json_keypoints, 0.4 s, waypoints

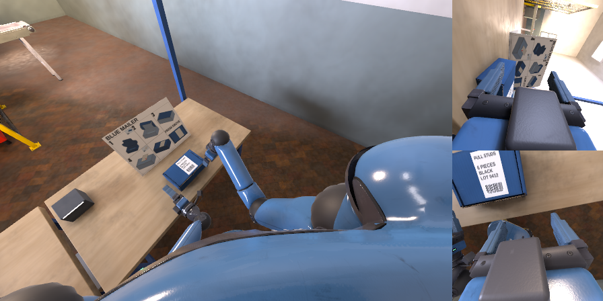R 531 -76 174, 24 16 -96, 58 -82 1, 94. L 425 171 122, 81 57 -10, 8 5 100, 94. Base. Head -17 56. Camera 98 -21 881, 53 -16 -83, -29 -96 0
{"right": {"points": [501.6, -95.5, 289.1, 498.0, -29.5, 173.9, 563.8, -122.3, 174.8]}, "left": {"points": [327.0, 102.1, 134.0, 429.4, 173.7, 178.9, 420.0, 168.0, 65.8]}, "base": [0.0, 0.0, 0.000], "head": [-0.299, 0.978]}

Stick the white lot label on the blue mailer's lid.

{"right": {"points": [502.0, -95.2, 289.0, 498.3, -29.2, 173.9, 564.1, -122.0, 174.8]}, "left": {"points": [300.1, 158.2, 194.6, 402.5, 229.8, 239.4, 393.0, 224.1, 126.3]}, "base": [0.0, 0.1, 0.000], "head": [-0.296, 0.978]}
